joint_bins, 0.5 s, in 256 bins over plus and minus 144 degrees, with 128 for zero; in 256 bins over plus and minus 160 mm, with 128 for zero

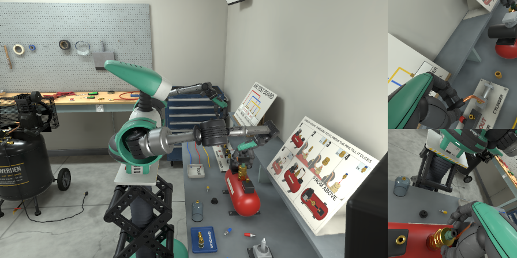R joints 111 19 -120 62 -31 95 63, 485 -89 220, -1 -1 -100, -88 48 0, 40, tips 15 19 125, 24 74 125, 6 74 125, -10 40 66, -21 39 60. L joints 84 91 -64 113 101 -68 -7, 443 351 302, 1 0 -100, -87 50 -1, 8, tips 15 -35 124, 24 -58 125, 6 -58 125, -10 -43 56, -22 -42 51. Torso joints 300. Base. Camera 184 -1119 818, 6 93 -37, 100 -6 0

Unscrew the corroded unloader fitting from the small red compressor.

128 128 128 128 128 128 128 80 128 132 128 127 124 128 129 124 128 128 128 128 128 128 128 128 128 128 128 128 128 128 0 128 128 128 128 128 128 128 128 128 128 128 128 128 128 128 128 128 128 128
